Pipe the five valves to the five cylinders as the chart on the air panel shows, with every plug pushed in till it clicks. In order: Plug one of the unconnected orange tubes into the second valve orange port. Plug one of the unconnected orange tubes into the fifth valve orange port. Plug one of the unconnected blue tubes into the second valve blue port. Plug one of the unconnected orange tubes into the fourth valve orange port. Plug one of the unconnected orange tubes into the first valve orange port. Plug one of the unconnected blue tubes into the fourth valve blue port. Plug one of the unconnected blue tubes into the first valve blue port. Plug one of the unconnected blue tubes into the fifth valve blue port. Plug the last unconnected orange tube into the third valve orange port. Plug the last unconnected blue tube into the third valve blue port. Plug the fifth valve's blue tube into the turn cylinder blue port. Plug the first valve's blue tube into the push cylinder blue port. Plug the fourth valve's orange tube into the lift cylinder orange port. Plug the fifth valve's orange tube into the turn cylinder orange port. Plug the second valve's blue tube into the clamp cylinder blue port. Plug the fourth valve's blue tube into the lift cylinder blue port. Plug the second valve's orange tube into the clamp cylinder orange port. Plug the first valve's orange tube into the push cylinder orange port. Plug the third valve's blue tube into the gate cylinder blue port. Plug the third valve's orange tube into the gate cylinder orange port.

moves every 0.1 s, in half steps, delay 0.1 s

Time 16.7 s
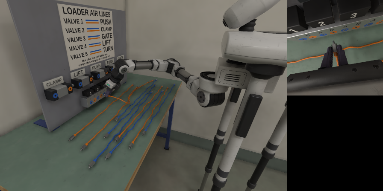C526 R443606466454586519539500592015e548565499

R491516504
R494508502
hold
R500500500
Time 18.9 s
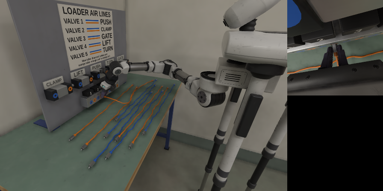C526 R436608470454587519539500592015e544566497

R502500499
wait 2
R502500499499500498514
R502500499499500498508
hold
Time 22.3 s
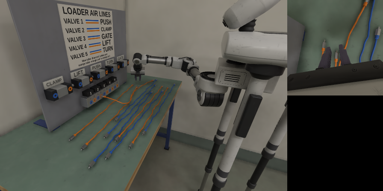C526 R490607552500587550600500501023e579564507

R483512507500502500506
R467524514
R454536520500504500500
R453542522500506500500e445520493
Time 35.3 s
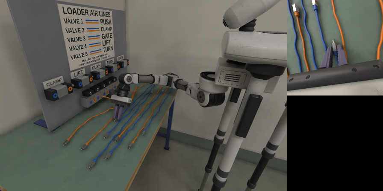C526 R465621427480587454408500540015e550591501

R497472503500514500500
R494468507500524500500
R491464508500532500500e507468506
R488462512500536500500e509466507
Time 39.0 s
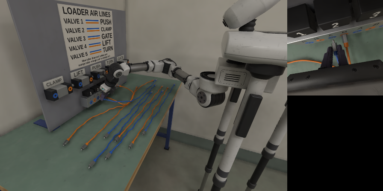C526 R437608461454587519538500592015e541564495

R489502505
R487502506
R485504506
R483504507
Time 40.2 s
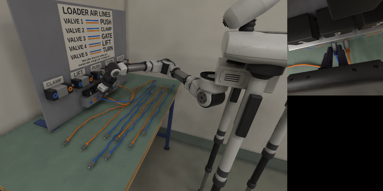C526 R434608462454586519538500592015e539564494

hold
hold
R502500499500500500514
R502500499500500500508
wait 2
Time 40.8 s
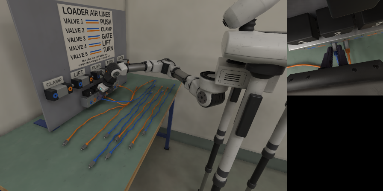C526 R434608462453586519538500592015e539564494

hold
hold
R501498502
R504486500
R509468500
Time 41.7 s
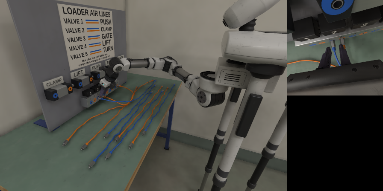C526 R440598464454586520540500592023e546559497

R575482563500530500500e567480523
R567492575500536500500e563486521
R559496586500538500500e557490517
R554498590499538498500e549494513
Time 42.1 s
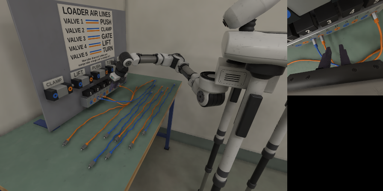C526 R455595478459586529559500581023e560555502

R549498594499538498500e546494511
R545498594500538500500e541494509
R543500595502538499500e535496506
R541500595502538499500e530496504
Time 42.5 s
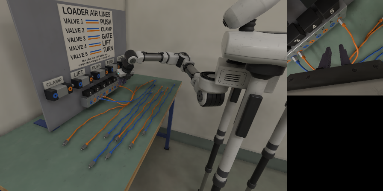C526 R466594497469587539579501562023e569554504

R541502595502538499500e528498503
R541502595500538500500e523498503
R540506594500538500500e521502504
R542512593500538500500e512504503
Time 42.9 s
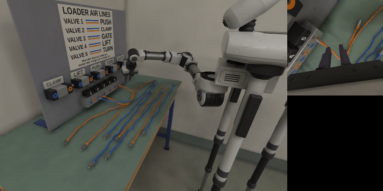C526 R475595517481587546593500538023e575554504

R542520591502538499500e511510504
R541526589502538499500e506510504
R537534576502538499500e497514503
R533538562500538500500e493516503
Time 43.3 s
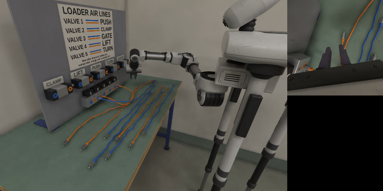C526 R484599536495587550599500510023e576557505

R525536542500532500500
R517530525502526499500
R508520509502514499500
hold
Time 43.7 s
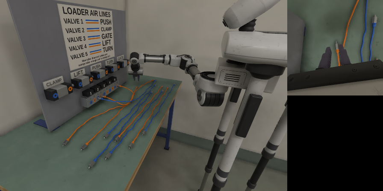C526 R489606544506587550599500488023e574560506

hold
R500498500
hold
hold
R501510517500502500500
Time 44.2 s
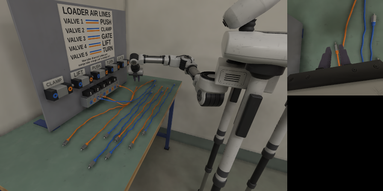C526 R489607544506587550599500488023e574560506

R504522533
R506536543500504500500
R506542543500504500500
R505546531500504500500e493520503
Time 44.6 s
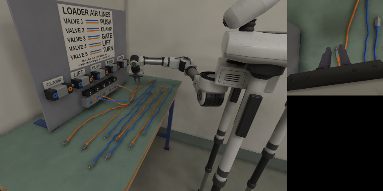C526 R490613552507587549599500486023e573564506

R503546516500504500500
R502540506500504500500
R501530502501504502500
R501516502
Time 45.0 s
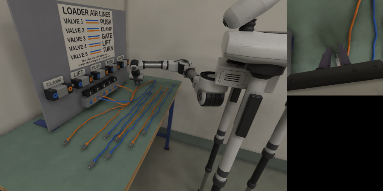C526 R490621555509587549598500483023e573568507

hold
hold
R501502497
R499500494
R497498484
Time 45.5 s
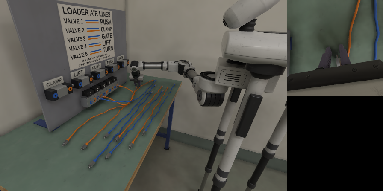C526 R490622554508587549598501482023e573568507

R495498474
R495500469
R495500469e497492499
R495500469
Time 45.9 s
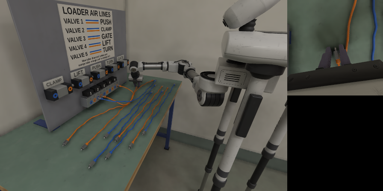C526 R489622548508586550598501482023e573568507

R495500474
R497502482
R499504492
hold
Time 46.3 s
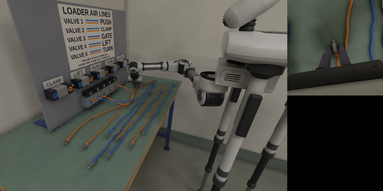C526 R488622545508586550598501482023e572568507

hold
R499502498499500498477
hold
hold
hold
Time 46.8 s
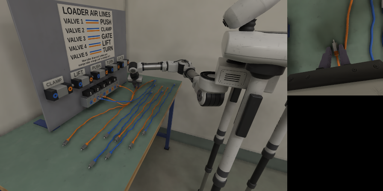C526 R488622544509586550598500482015e572568507

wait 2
R500496500
R500486500
R497472497500494500500
R492460492500484500500
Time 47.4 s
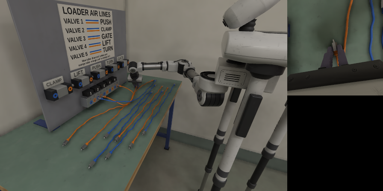C526 R488620544509587549598500483015e572566507

R489452485500474500500e516470497
R485450476498468501500
R481452467498462501500
R478456459500460500500
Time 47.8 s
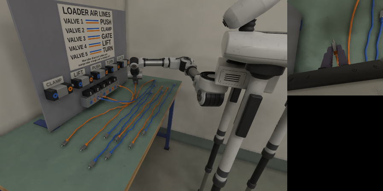C526 R485610540499587550600500503015e576561506

R478464453500460500500
R475470448498460501500e514486498
R474476446498460501500e513490499
R475480443500462500500e508492499
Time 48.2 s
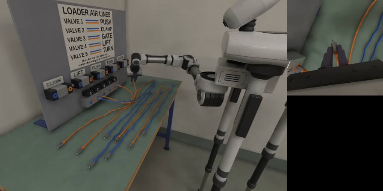C526 R480603530484587547595500532015e579558506

R475486441500462500500e504500500
R474488439498460501500e504500500
R472490440498460501500
R472492440498460501500
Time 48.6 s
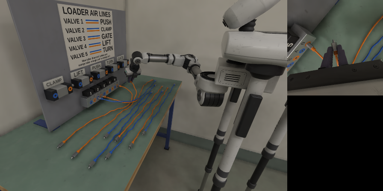C526 R475599517471587541582500557015e580558506

R469494439498460501500
R470496441500460500500
R466498443500460500500e485506500
R462504447500460500500e480508500
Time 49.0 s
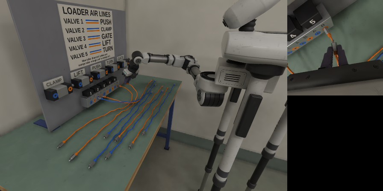C526 R468598505461587531562500579015e578561506

R458516457498464501500e474518500
R456528473498470501500
R460532487500480500500
R465532495500490500500
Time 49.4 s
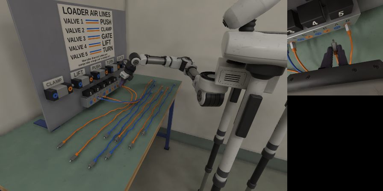C526 R459602497454587520541500591015e572565506

R477528501
R485522505
R492512501
hold
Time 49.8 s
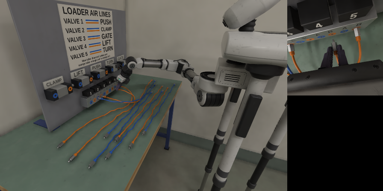C526 R455608498454587519538500592015e568568506

R500500500
R501500502
hold
hold
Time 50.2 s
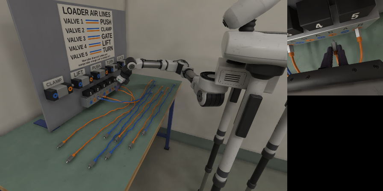C526 R454608498454587519538500592015e568568506

R494500502
R487500506
R485500506
R489500505
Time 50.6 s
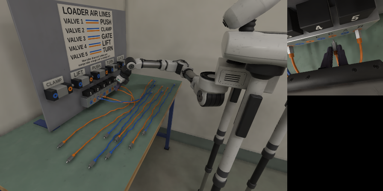C526 R453608499454587519538500592015e567568506

R489500505
R487502506
R487502506e488494497
R485504506
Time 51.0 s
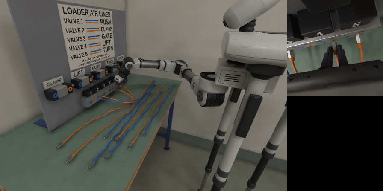C526 R451608499454587519538500592015e565568505

R483504507501500502500
R482506508
hold
hold
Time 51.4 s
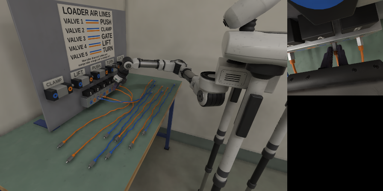C526 R449608500455587519538500592015e563568505

R494502502
R502502499
R504502498
hold
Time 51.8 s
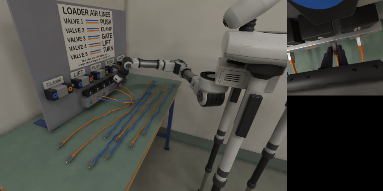C526 R449608500454587519538500592015e564568505

R502500499
hold
R502500499499500498514
R502500499499500498508
hold
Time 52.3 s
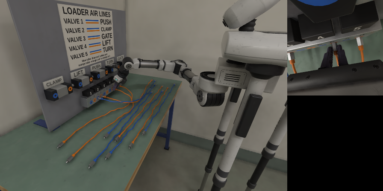C526 R449608500454587519538500592015e564568505

R502500499500500500500
hold
hold
R502498499
R504486498
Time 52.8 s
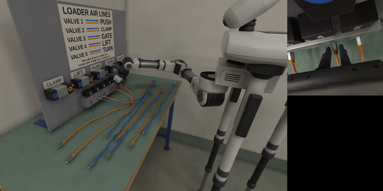C526 R450608500454587519538500592023e564568505

R508472492
R518460481e510470498
R527452467
R536456447500490500500
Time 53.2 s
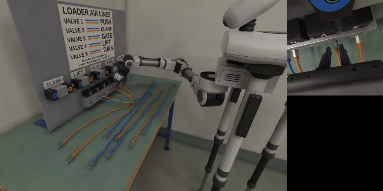C526 R452602497454587519538500592023e567563505

R544468431500480500500
R544480420500470500500
R541488413497464499500e526500504
R532494408497462499500
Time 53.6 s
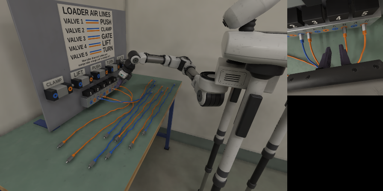C526 R461595482451586512523500597023e573562506

R526496404500462500500
R519496403500462500500
R517498403499462498500e482506499
R513498403497460499500e474504496
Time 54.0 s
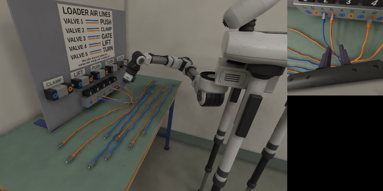C526 R466594462450587498496500600023e571564506

R512498401498460501500
R510500402500462500500
R507500401500462500500
R507500401500462500500e449504487
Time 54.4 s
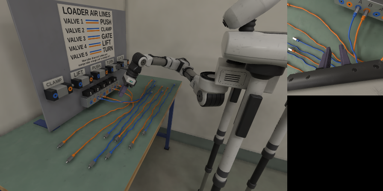C526 R468594441453587484468500595023e563565505

R505500402498462501500e447500484
R505502402497462499500e444502481
R506506404499462498500e438508477
R508510403500462500500e437512475
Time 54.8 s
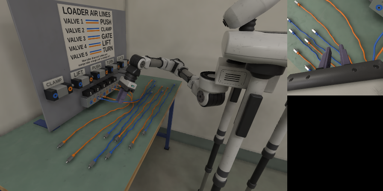C526 R469595420459587471443500582023e551566500

R508514403500462500500e435512471
R509520405500462500500e436514469
R509526411498462501500e439520465
R510532422498462501500e447526468
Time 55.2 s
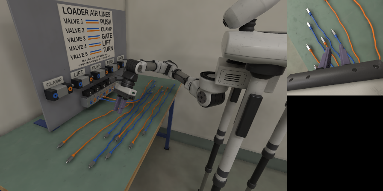C526 R471598400468587462423500563023e537569494

R509536435498464501500e454528470
R509536455500468500500e466530478
R508530473500474500500e482526488
R505518487500486500500
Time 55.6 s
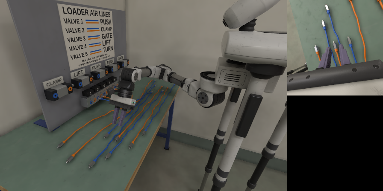C526 R472605388479587455409500542023e530575489

hold
hold
hold
hold
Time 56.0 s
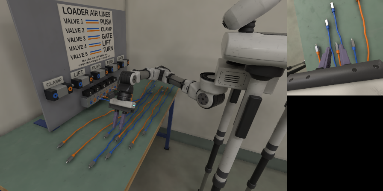C526 R473607387481587454408500539023e529575489

hold
R494510485500500500487
R487522469
R482534458
R483542460500502500500
